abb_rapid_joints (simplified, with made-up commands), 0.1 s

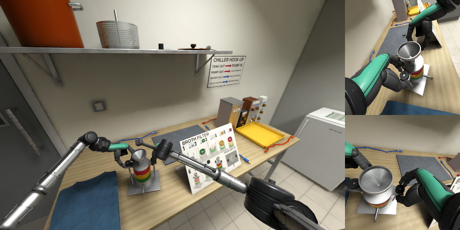R joints 47 18 -62 90 17 -71 82, 539 34 187, 8 33 -94, 97 -24 0, 34, tips 15 22 125, 24 71 126, 6 70 125, -10 41 58, -22 41 52. L joints 39 31 -28 73 74 -75 -26, 536 169 189, -23 -24 -94, -72 70 0, 34, tips 16 -22 124, 24 -70 125, 7 -71 125, -10 -40 59, -21 -40 53. Torso joints 444. Base. Camera 91 -12 683, 88 -11 -46, -12 -99 0
T_ROB_R: MoveAbsJ [47.0,17.9,-62.4,90.0,17.5,-71.3,81.7], v10, fine, tool0;
T_ROB_R: g_MoveTo 33.6;
T_ROB_R: Set_thumb [15.0,22.0,124.5];
T_ROB_R: Set_index [23.9,71.4,125.7];
T_ROB_R: Set_middle [6.0,69.7,124.9];
T_ROB_R: Set_ring [-9.8,41.4,58.4];
T_ROB_R: Set_little [-22.0,41.1,52.1];
T_ROB_L: MoveAbsJ [39.1,30.6,-27.6,73.1,74.2,-75.1,-25.8], v10, fine, tool0;
T_ROB_L: g_MoveTo 33.7;
T_ROB_L: Set_thumb [15.8,-21.9,124.4];
T_ROB_L: Set_index [24.0,-70.4,125.2];
T_ROB_L: Set_middle [6.5,-70.9,124.8];
T_ROB_L: Set_ring [-9.8,-40.3,58.7];
T_ROB_L: Set_little [-21.2,-40.0,52.5];
Set_torso [444.4];
Set_base [0.0,0.0,0.0];

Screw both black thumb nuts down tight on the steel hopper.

T_ROB_R: MoveAbsJ [51.1,23.3,-63.4,86.5,39.8,-55.7,52.9], v300, fine, tool0;
T_ROB_R: g_MoveTo 35.1;
T_ROB_R: Set_thumb [15.2,21.4,124.5];
T_ROB_R: Set_index [23.9,71.8,125.7];
T_ROB_R: Set_middle [6.0,71.0,125.3];
T_ROB_R: Set_ring [-9.8,40.8,63.4];
T_ROB_R: Set_little [-21.4,40.0,56.4];
T_ROB_L: MoveAbsJ [39.2,30.5,-27.6,73.0,74.2,-75.2,-25.8], v10, fine, tool0;
T_ROB_L: g_MoveTo 35.3;
T_ROB_L: Set_thumb [14.9,-21.2,124.4];
T_ROB_L: Set_index [24.1,-71.8,125.2];
T_ROB_L: Set_middle [6.5,-71.0,125.1];
T_ROB_L: Set_ring [-9.9,-40.6,62.8];
T_ROB_L: Set_little [-21.7,-39.4,56.1];
